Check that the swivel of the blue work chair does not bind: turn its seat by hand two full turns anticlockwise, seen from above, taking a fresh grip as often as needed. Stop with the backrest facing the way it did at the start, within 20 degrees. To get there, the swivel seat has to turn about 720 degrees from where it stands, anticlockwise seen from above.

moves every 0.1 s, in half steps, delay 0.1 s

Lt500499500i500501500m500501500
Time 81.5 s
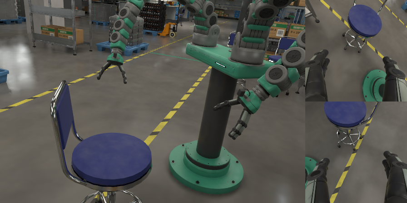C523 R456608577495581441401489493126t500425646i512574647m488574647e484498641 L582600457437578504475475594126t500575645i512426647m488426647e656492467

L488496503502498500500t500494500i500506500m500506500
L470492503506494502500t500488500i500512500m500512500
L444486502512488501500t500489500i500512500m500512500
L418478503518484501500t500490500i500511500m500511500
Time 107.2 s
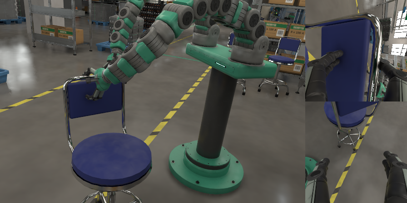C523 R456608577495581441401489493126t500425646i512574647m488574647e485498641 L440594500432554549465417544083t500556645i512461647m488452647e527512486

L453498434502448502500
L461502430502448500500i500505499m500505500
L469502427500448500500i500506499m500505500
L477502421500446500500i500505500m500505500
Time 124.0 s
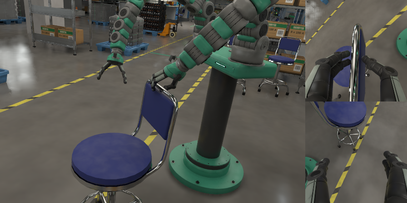C523 R456608577495581441401489493126t500425646i512574647m488574647e485498641 L517587495448577536584538540025t500522645i512479646m488480646e596485474

L498508500t500496500i500504500m500504500
Lt500496500i500504500m500499500
L500502500t500496500i500499500
Lt500497499i500502499m500504499
Lt500493497i500507498m500508498
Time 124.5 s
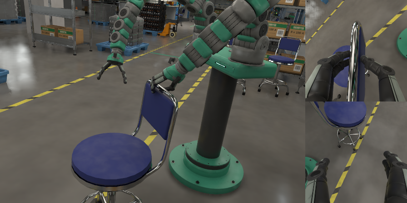C523 R456608577495581441401489493126t500425646i512574647m488574647e485498641 L517588495448578536584538540019t500518645i512481646m488481647e596487474

L498500502500498500500t500488494i500512496m500512496
L496500506500496500500t500488495
L491502514500492500500t500488495
L483500525500484500500i500510497
L475500535500476500500
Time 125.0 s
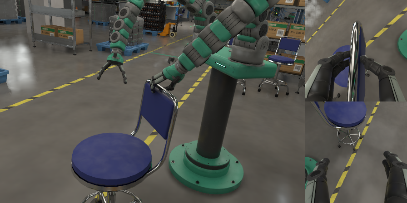C523 R456608577495581441401489493126t500425646i512574647m488574647e485498641 L516588497447578534582538543017t500517644i512483646m488483646e595487474

L464500544500468500500m500510497
L456500548500464500500
L452500546500462500500
L446500544500460500500
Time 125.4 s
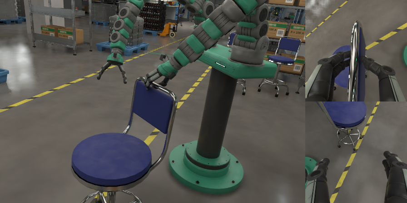C523 R456608577495581441401489493126t500425646i512574647m488574647e485498641 L508588505441578521570538560016t500517644i512483646m488484646e589485480

L438500543500458500500
L432502539500456500500e427506563
L429500533500456500500e425508567
L429500527500456500500e419504573
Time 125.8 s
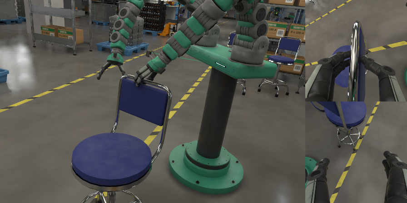C523 R456608577495581441401489493126t500425646i512574647m488574647e485498641 L495588513437578501548537579016t500517645i512483646m488484646e573485493

L429504521498458502500e417502578
L431504515498460502500t500489496i500507498m500508497e419500579
L436500511500464500500t500495499i500503499m500503499e427500573
L442500504500468500500t500501500i500501500m500501500e439500567
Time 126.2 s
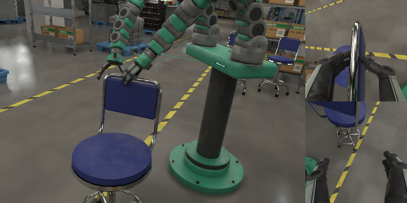C523 R456608577495581441401489493126t500425646i512574647m488574647e485498641 L480588517440578482521538590016t500517644i512483646m488484646e555484509

L458504502498476500500t500502500i500499500m500499500e454502550
L474502501498486502500t500503500i500499500m500499500e469502533
L484500503500492502500t500502500i500498500m500498500e485500517
Lt500504500i500496500m500495499e494502506
